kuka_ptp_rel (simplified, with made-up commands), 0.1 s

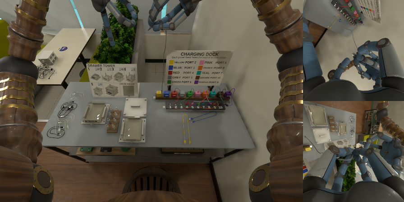R joints 40 88 -54 102 119 -82 22, 624 -11 690, -6 75 -66, 69 51 51, 11, tips 0 -18 179, 13 0 179, 1 12 179, -16 -1 179. L joints 37 82 -45 100 110 -94 -112, 647 63 685, 0 -71 -70, 100 -1 0, 40, tips 0 30 163, 146 0 157, 0 -29 163, -146 0 157. Torso joints 512. Base. Head 0 54. Camera 112 0 887, 58 0 -81, 0 -100 0

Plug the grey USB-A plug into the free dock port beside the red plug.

R: PTP_REL {A1 -0.01, A2 0.01, A3 0.01, A4 -0.08, A5 0.01, A6 -0.04, A7 -0.05}
R: GRIP(0.3)
L: PTP_REL {A1 0.78, A2 -2.35, A3 0.03, A4 -0.21, A5 0.28, A6 0.98, A7 1.54}
